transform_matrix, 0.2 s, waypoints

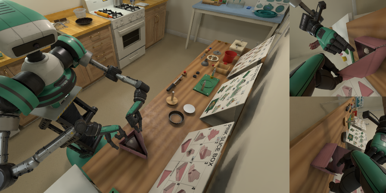R 482 -160 963, 64 -33 -70, 47 88 0, 30, tips 15 15 124, 15 78 126, 6 44 75, -10 40 66, -22 39 59. L 563 -105 1038, 60 -65 -47, 73 68 -2, 0, tips 15 -41 124, 17 -51 126, 6 -45 63, -10 -43 56, -22 -42 51. Base. Camera 701 -445 1658, -20 66 -72, 96 27 -2
right matrix: -0.614 0.467 0.636 0.482 0.326 0.884 -0.334 -0.160 -0.718 0.003 -0.696 0.963; gripper: 0.030; thumb: 0.015 0.015 0.124; index: 0.015 0.078 0.126; middle: 0.006 0.044 0.075; ring: -0.010 0.040 0.066; little: -0.022 0.039 0.059
left matrix: -0.334 0.731 0.595 0.563 0.337 0.682 -0.649 -0.105 -0.880 -0.016 -0.474 1.038; gripper: 0.000; thumb: 0.015 -0.041 0.124; index: 0.017 -0.051 0.126; middle: 0.006 -0.045 0.063; ring: -0.010 -0.043 0.056; little: -0.022 -0.042 0.051
base: 0.000 0.000 0.000

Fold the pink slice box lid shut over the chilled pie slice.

right matrix: -0.632 0.475 0.613 0.482 0.349 0.880 -0.322 -0.168 -0.692 0.011 -0.722 0.966; gripper: 0.035; thumb: 0.015 0.010 0.124; index: 0.015 0.083 0.126; ring: -0.010 0.040 0.067; little: -0.021 0.039 0.059
left matrix: -0.336 0.730 0.595 0.563 0.341 0.683 -0.646 -0.105 -0.878 -0.014 -0.478 1.034; thumb: 0.021 -0.074 0.106; index: 0.024 -0.017 0.106; ring: -0.010 -0.043 0.055; little: -0.021 -0.041 0.052
